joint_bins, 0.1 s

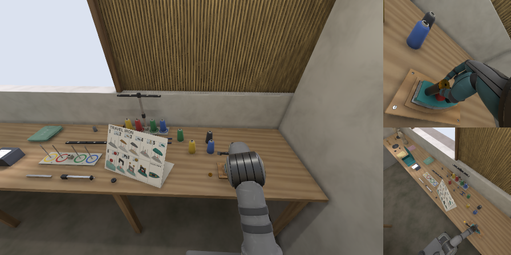R joints -12 47 -22 87 14 13 8, 627 -51 899, 0 0 -100, 95 -33 0, 7, tips 9 28 103, 14 58 105, 6 38 53. Torso joints 584. Base. Camera 28 163 1575, 80 3 -59, 4 -100 0

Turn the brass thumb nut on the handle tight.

122 130 121 127 129 130 136 0 128 128 128 129 128 129 128 128 128 128 128 128 128
